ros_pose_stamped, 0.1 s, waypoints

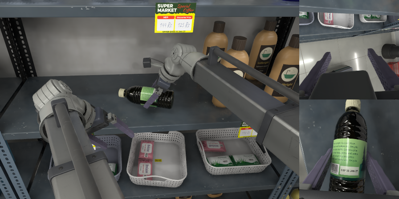R 897 159 55, 36 37 -86, 91 -32 25, 65. L 675 277 65, 29 -50 -82, -7 -86 50, 80. Camera 188 246 531, 82 -10 -56, -11 -99 2
right_pose: {position: {x: 0.8975, y: 0.1594, z: 0.0554}, orientation: {x: -0.769, y: -0.581, z: -0.264, w: 0.039}}
right_gripper: {position: 0.0648}
left_pose: {position: {x: 0.6754, y: 0.2765, z: 0.0652}, orientation: {x: 0.953, y: 0.005, z: 0.153, w: 0.262}}
left_gripper: {position: 0.0800}

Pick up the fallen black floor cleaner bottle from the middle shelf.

right_pose: {position: {x: 0.8970, y: 0.1588, z: 0.0626}, orientation: {x: -0.768, y: -0.581, z: -0.267, w: 0.040}}
right_gripper: {position: 0.0590}
left_pose: {position: {x: 0.6744, y: 0.2762, z: 0.0714}, orientation: {x: 0.953, y: 0.005, z: 0.153, w: 0.262}}
